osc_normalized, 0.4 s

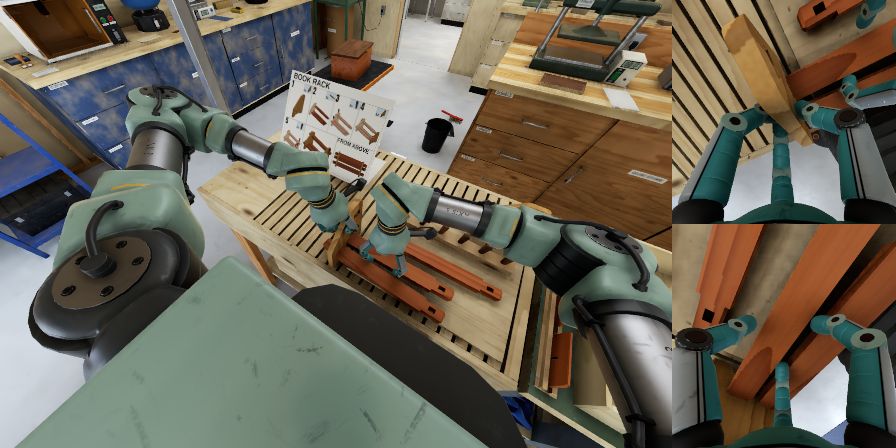R 397 92 63, 4 -11 -99, -100 -3 -4, 67, tips 0 -41 146, 35 21 146, -39 20 146. L 383 233 114, 30 -13 -95, 3 -99 14, 8, tips 0 20 146, 7 -6 144, -3 -6 145. Base. Camera 85 42 613, 48 34 -81, 57 -82 0

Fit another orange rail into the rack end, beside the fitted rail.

[0.118, -0.164, 0.170, 0.043, 0.013, -0.002, -0.04, 0.000, -0.008, 0.002, 0.000, 0.000, 0.000, 0.018, -0.001, 0.001, -0.001, 0.003, 0.000, 0.000, 0.000, 0.000, 0.58, 0.000, 0.000, 0.000, 0.000, 0.000, 0.000, 0.000, 0.000, 0.000, 0.000, 0.000, 0.000]
